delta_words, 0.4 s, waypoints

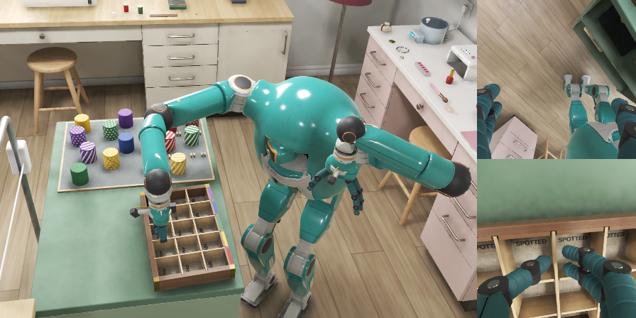R -163 1172 1071, 0 99 11, -24 -11 97, 13, tips 0 -15 145, 12 15 147, -12 14 147. L 328 994 1076, 0 100 1, -83 -1 55, 126, tips 0 75 145, 12 -74 147, -12 -74 147. Base. Camera 1242, 4 63 78, 100 -6 0

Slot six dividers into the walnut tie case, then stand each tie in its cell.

R up 13 away 1 tipaway 0 open 16t500489500i500511500m500511500 L right 0
